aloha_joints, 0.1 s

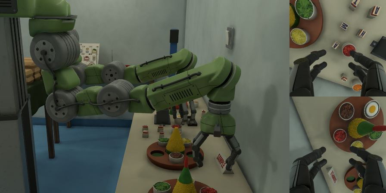R joints 29 10 80 25 117 151 -66, 512 -438 114, 0 0 -100, -90 44 0, 60, tips 18 -38 147, 18 39 146, -18 39 146, -18 -38 146. L joints -23 21 64 25 55 -141 -4, 570 -12 84, 0 -1 -100, -15 99 -1, 59, tips 19 38 146, 18 -38 146, -18 -37 146, -18 38 146. Torso joints 641. Base. Camera 155 -1112 514, 21 94 -28, 98 -22 1
[-0.400, 0.360, 1.109, 0.443, 0.957, -2.456, -0.072, 0.47, 0.019, 0.038, 0.146, 0.018, -0.038, 0.146, -0.018, -0.037, 0.146, -0.018, 0.038, 0.146, 0.508, 0.173, 1.388, 0.429, 2.051, 2.629, -1.145, 0.48, 0.018, -0.038, 0.147, 0.018, 0.039, 0.146, -0.018, 0.039, 0.146, -0.018, -0.038, 0.146, 0.641, 0.000, 0.000, 0.000]

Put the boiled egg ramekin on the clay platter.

[-0.301, 0.336, 1.090, 0.516, 0.995, -2.516, -0.258, 0.48, 0.019, 0.038, 0.146, 0.018, -0.038, 0.146, -0.018, -0.038, 0.146, -0.018, 0.038, 0.146, 0.508, 0.177, 1.413, 0.397, 2.059, 2.619, -1.137, 0.48, 0.018, -0.038, 0.147, 0.018, 0.038, 0.146, -0.018, 0.038, 0.146, -0.018, -0.039, 0.146, 0.637, 0.000, 0.000, 0.000]
